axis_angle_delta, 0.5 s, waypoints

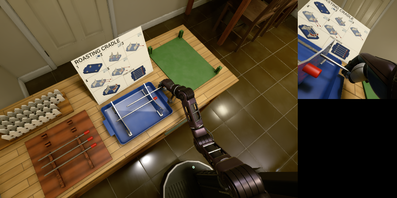R 97 -704 840, 25 -29 -93, 15 -93 33, 0, tips 13 42 101, 20 42 105, 5 39 102, -8 36 47, -18 35 42. Base. Camera 375 -308 1695, -20 -37 -91, -94 35 6

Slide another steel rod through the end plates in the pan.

position: 4.3 1.0 0.0; rotation: 0.27 -0.74 0.62 0.3; thumb: 0.4 2.4 -1.5; index: -0.5 -1.6 -0.8; middle: -0.1 -1.0 -0.6; ring: 0.0 0.0 0.0; little: 0.1 -0.1 0.1
base: 0.0 0.0 0.0
